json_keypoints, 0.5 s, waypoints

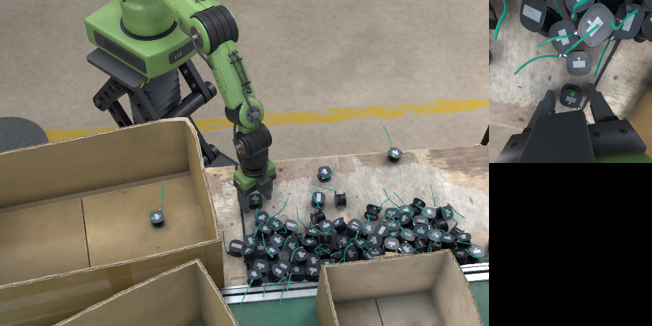R 490 -136 778, 5 -1 -100, -24 -97 0, 60. Camera 1098 -913 2148, -40 48 -78, 77 63 0
{"arm": {"points": [484.2, -134.3, 898.3, 499.6, -97.0, 778.5, 480.2, -174.2, 778.4]}}

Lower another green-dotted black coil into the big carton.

{"arm": {"points": [483.8, -135.0, 897.9, 495.1, -115.6, 778.1, 484.8, -156.6, 778.0]}}
